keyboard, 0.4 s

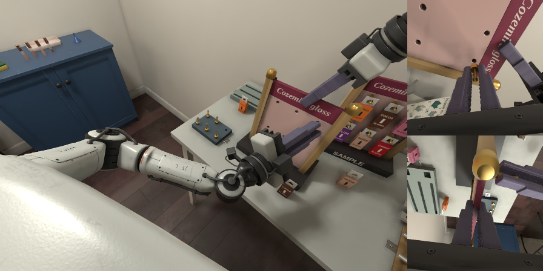R 268 287 371, -30 91 30, -71 0 -70, 9. L 274 329 306, 84 -13 52, -36 -86 36, 13. Base. Head 28 49. Camera 558, 0 75 66, 100 0 0

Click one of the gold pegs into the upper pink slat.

R> x9 L> d10 f1 w9 x12
